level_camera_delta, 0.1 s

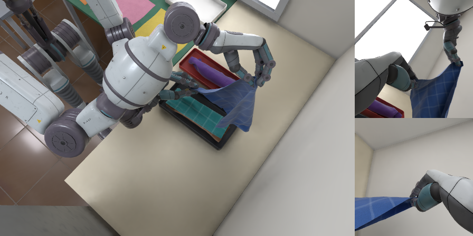R 209 585 324, 43 69 -58, 90 -29 32, 0, tips 20 52 151, 29 67 154, 6 67 153. L 56 766 391, 99 9 -5, -9 52 -85, 0, tips 20 -49 154, 28 -65 155, 6 -62 154. Base. Camera 1047, 0 94 34, 100 0 0

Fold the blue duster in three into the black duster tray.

R502504501507494502500t504512496i500491497m500497499 L494496510505503503500t503477492i501518494m501506497 B500500500
